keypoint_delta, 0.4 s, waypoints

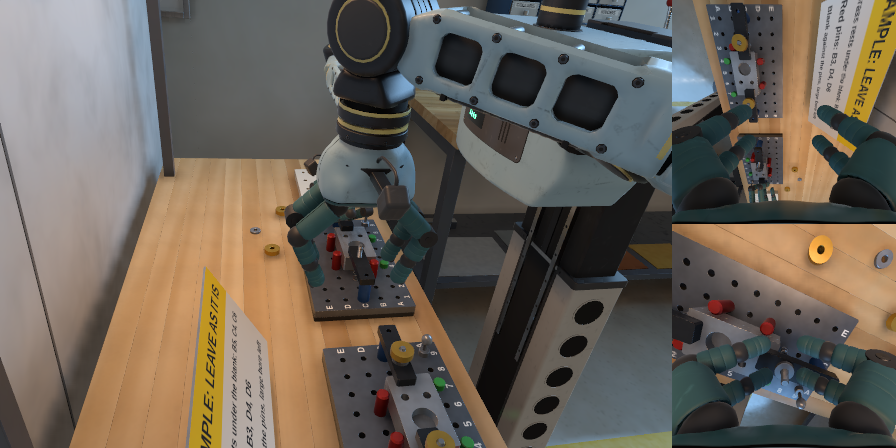R 37 445 788, -12 99 -8, -57 0 82, 22, tips 19 -19 109, 19 19 109, -19 19 109, -19 -19 109. L 41 265 381, 0 100 0, -99 0 -17, 64, tips 19 40 124, 19 -39 124, -19 -40 124, -19 40 124. Base. Camera 516, 4 50 87, 100 -9 0

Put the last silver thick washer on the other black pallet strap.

R499488501502501496497501503t500499500i500501499m500501500r500500500 L500500500496500499505500501t500500500m500500500r500500500 B500500500
